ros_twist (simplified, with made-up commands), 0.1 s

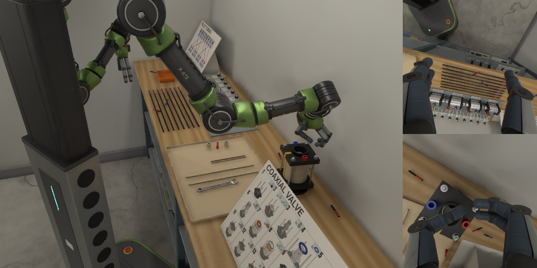R 536 -585 1071, 28 -22 -93, -4 -97 22, 13, tips 0 -15 130, 12 14 130, -12 15 130. L 414 319 1136, 0 0 -100, 42 91 0, 126, tips 0 75 145, 12 -74 147, -12 -74 147. Base. Camera -518 -900 1780, 65 52 -55, 63 -78 1

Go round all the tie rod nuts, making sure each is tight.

right_twist: {linear: {x: 0.015, y: 0.025, z: 0.001}, angular: {x: -0.79, y: 0.00, z: 1.21}}
right_gripper: {position: 0.013}
right_thumb: {thumb_x: 0.000, thumb_y: 0.000, thumb_z: 0.000}
right_index: {index_x: 0.000, index_y: 0.000, index_z: 0.000}
right_middle: {middle_x: 0.000, middle_y: 0.000, middle_z: 0.000}
left_twist: {linear: {x: 0.000, y: 0.000, z: 0.000}, angular: {x: 0.00, y: 0.00, z: 0.00}}
left_gripper: {position: 0.126}
left_thumb: {thumb_x: 0.000, thumb_y: 0.000, thumb_z: 0.000}
left_index: {index_x: 0.000, index_y: 0.000, index_z: 0.000}
left_middle: {middle_x: 0.000, middle_y: 0.000, middle_z: 0.000}
cmd_vel: {linear: {x: 0.000, y: 0.000}, angular: {z: 0.00}}
